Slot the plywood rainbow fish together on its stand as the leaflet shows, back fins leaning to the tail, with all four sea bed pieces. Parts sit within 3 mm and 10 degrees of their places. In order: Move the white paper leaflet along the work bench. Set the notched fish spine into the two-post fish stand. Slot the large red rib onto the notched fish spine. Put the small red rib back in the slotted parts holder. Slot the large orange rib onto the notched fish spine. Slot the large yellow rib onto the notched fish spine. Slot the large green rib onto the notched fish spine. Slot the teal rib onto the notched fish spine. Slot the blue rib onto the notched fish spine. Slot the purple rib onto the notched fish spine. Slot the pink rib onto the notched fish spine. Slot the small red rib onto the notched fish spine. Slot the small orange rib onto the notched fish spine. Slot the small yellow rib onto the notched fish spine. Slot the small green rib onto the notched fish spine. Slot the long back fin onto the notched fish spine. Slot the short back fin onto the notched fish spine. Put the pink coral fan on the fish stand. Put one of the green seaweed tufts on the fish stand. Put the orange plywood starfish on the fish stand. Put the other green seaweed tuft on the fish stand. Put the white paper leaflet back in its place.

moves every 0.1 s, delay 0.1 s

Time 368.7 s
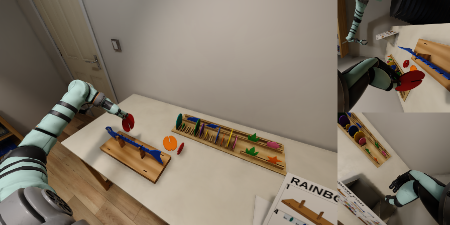C538 R634561287475587457544550575018t513524604i518555605m503555605e622528217 L437598371531586540416506554001t513468604i518455605m503455605e391579301 E530533

L452504501
L464502500
L478501500
L490500499
hold
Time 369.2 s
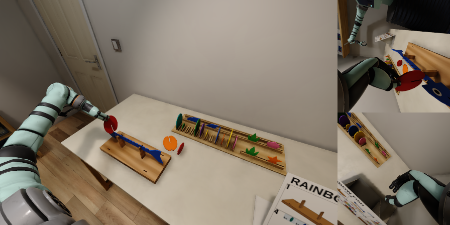C538 R634561287475587457544550575018t513524604i518555605m503555605e622528217 L416601372532586540416506554001t513468604i518455605m503455605e388575299 E530533

hold
hold
hold
L501498499
L502498499
hold
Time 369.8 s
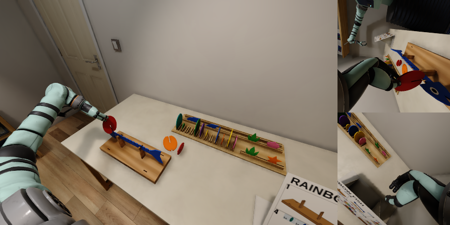C538 R634561287475587457544550575018t513524604i518555605m503555605e622528217 L415601372531586540416506554001t513468604i518455605m503455605e388575299 E530533

hold
hold
L502501497503501501500
L502504497506501501500
L501508497505500501500
